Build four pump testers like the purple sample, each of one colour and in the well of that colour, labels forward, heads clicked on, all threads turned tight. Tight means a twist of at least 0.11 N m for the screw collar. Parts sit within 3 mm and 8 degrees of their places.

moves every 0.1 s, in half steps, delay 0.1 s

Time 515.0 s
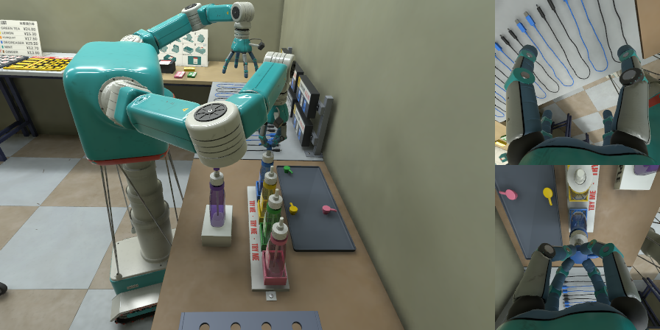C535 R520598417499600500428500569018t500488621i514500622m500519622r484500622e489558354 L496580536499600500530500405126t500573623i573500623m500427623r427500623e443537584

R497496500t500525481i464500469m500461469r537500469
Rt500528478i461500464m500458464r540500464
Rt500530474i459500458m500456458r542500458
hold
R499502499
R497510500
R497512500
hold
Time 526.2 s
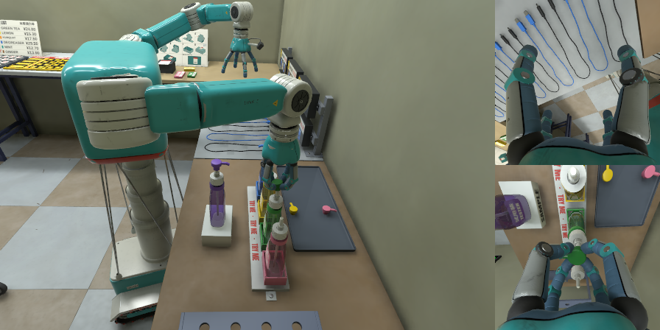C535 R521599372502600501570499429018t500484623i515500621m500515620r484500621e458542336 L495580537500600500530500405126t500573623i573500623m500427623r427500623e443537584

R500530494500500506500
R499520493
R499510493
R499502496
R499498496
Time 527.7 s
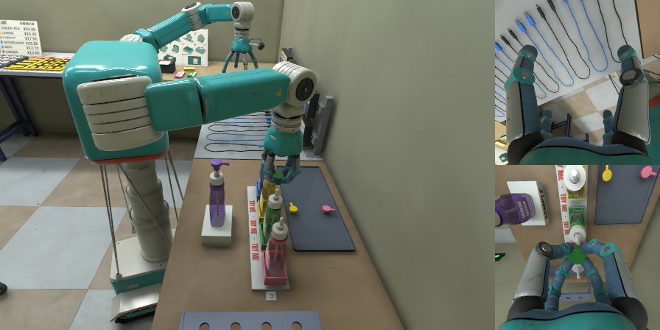C535 R521592371499600501570501429018t500484623i515500622m500515622r484500621e458541337 L496580536499600500530500405126t500573623i573500623m500427623r427500623e443537584

Rt500529479i462500468m500460466
Rm500461466r537500469
hold
R497502500t500531477i460500463m500458461r539500465
R497520500t500532474i459500459m500457457r541500461
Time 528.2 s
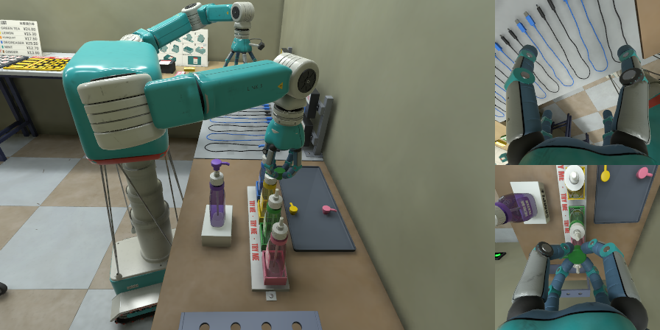C535 R521590371499600501570501429018t500484623i516500622m500515622r484500621e458541337 L496580536499600500530500405126t500573623i573500623m500427623r427500623e443537584

R499536499t500533473i458500458m500457455r541500459
R499538499
R499530499
R499524499
R497522500
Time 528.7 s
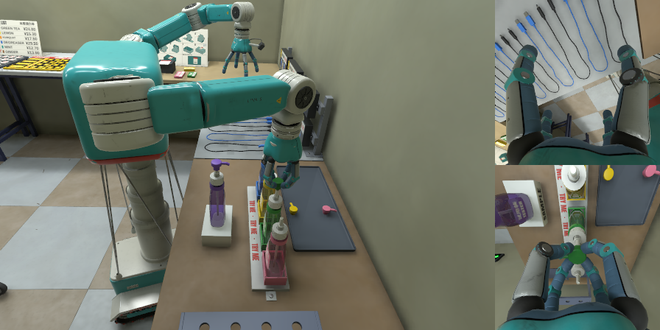C535 R521599371499600501570501429018t500484623i515500622m500515622r484500621e458542336 L496580536499600500530500405126t500573623i573500623m500427623r427500623e443537584

R497524500
R499528499
R499532499m500457458r541500461
R499532499
hold
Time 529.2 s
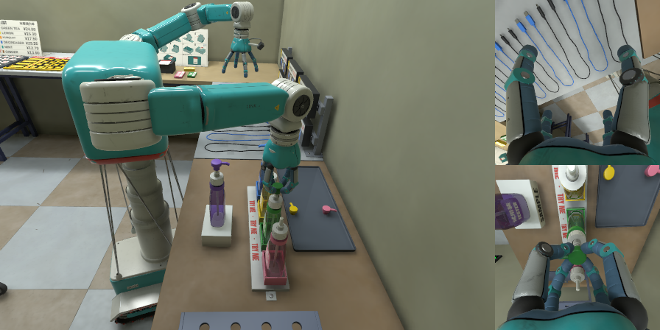C535 R521601371501600501570500429018t500484622i515500622m500516622r484500621e458542336 L496580537500600500530500405126t500573623i573500623m500427623r427500623e443537584

hold
R499520499
R499508499
R499498499
R497490500
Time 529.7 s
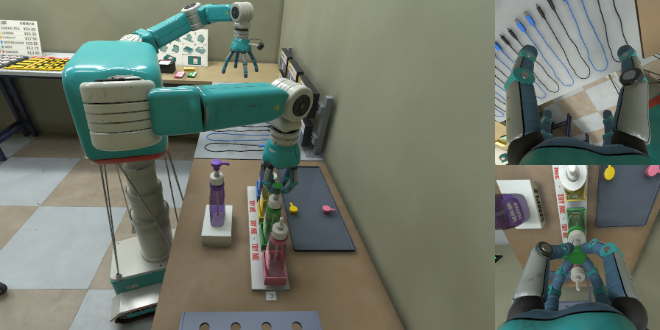C535 R521601371500600501570501429018t500484622i515500622m500515622r484500621e458543336 L496580536499600500530500405126t500573623i573500623m500427623r427500623e443537584

R497486500
R499484501
hold
R499494499
R499496499
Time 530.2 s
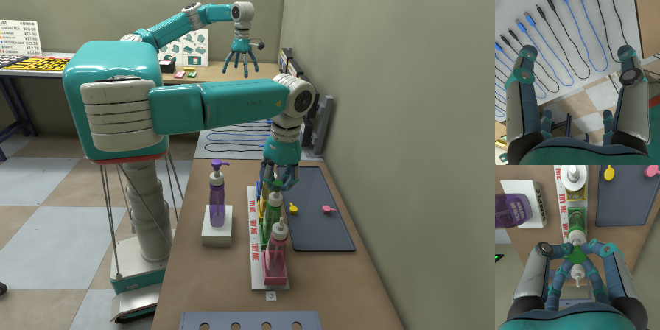C535 R521599371499600501570501429018t500484622i515500622m500515622r484500621e458542336 L496580536499600500530500405126t500573623i573500623m500427623r427500623e443537584

hold
hold
R497508500
R497516500
R497510500
hold
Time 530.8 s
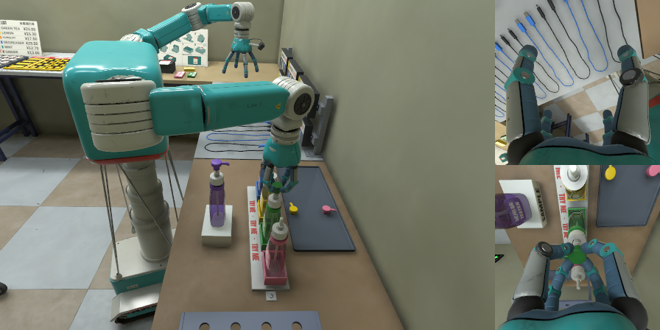C535 R521601371499600501570501429018t500484622i515500622m500515622r484500621e458542336 L496580536499600500530500405126t500573623i573500623m500427623r427500623e443537584

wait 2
Rt500519489i474500483m500473483r526500484
Rt500500501i499500500m500499500r501500500
Rt500499500i501500500m500501500r499500500
Rt500498500i502500500m500502500r498500500
Rt500497499i502500499m500503499r498500499
Rt500494499i507500500m500506500r494500500
Rt500493500i508500500m500508500r492500501
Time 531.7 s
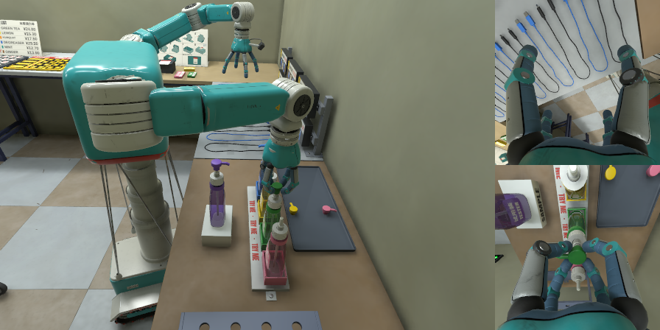C535 R521601371499600501570501429028t500479623i520500622m500520622r480500622e458543336 L496580536499600500530500405126t500573623i573500623m500427623r427500623e443537584

Ri506500501m500506501
Rt500498501r497500501
hold
R499484499
R499460499
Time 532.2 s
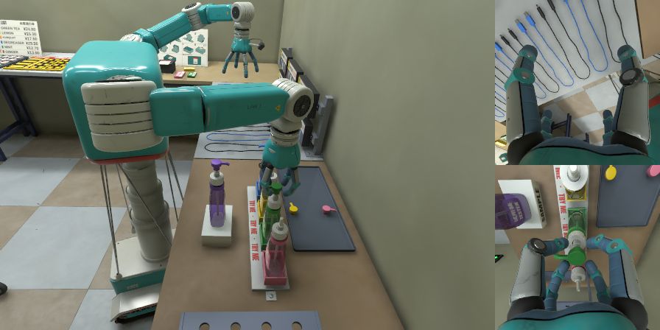C535 R521600371499600501570501429038t500474623i526500623m500526623r474500623e458542336 L496580536499600500530500405126t500573623i573500623m500427623r427500623e443537584

R505454509500498500500
R517468528
R536486551500496500500e550482531
R555496578500494500500
R562506592500494500500
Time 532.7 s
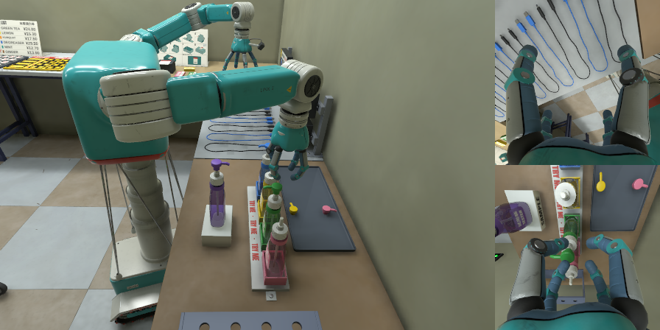C535 R529594382499600501572501431038t500474623i526500623m500526623r474500623e469539343 L496580536499600500530501405126t500573623i573500623m500427623r427500623e443537584

R561522591500494500500
R552536575501494499500
R534548553501496499500
R520568531501496499500
R509592513500494497500e526524517
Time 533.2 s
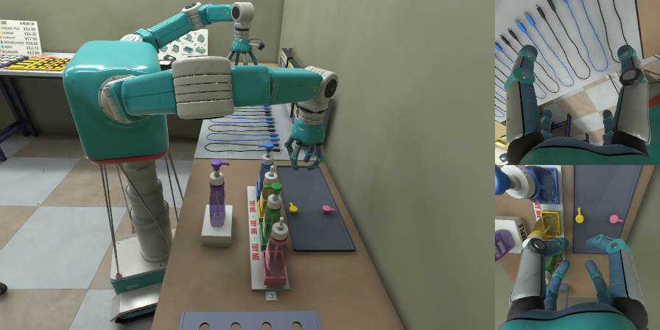C535 R541606400499600501575502434038t500474623i526500623m500526623r474500623e485540356 L496580536499600500530500405126t500573623i573500623m500427623r427500623e443537584

R503608506499492499500e523528514
R500612503500492500500e523534514
R499598499
R497570497501496499500
R497538500
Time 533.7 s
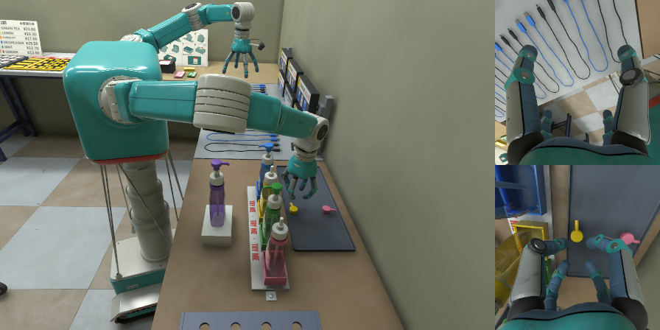C535 R542633400499600501579502439038t500474623i526500623m500526623r474500623e491549359 L496580536499600500530500405126t500573623i573500623m500427623r427500623e443537584

R497512500
hold
hold
hold
R499514499
R499532499
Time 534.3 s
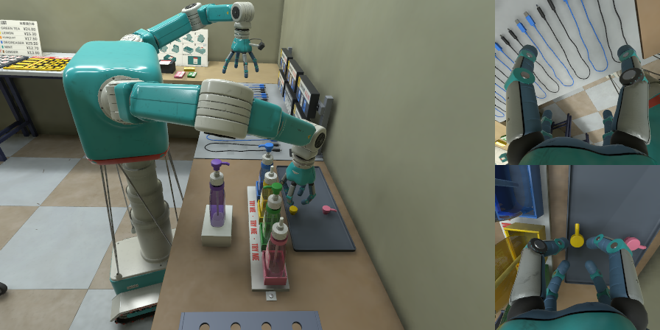C535 R542635400499600501579501439038t500474623i526500623m500526623r474500623e492550360 L496580536499600500530500405126t500573623i573500623m500427623r427500623e443537584

R499538499
R499534499
R499530499
R499524499
R499514499
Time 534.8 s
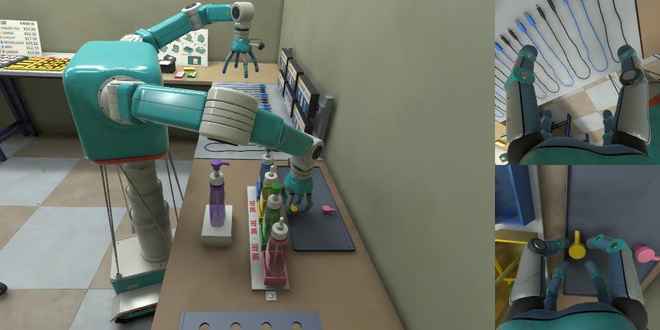C535 R542645400499600501579501439038t500474623i526500623m500526623r474500623e494555361 L496580536499600500530500405126t500573623i573500623m500427623r427500623e443537584

hold
hold
hold
Rt500506500i495500500m500495500r505500500
hold
Rt500506500i495500500m500495500r505500500
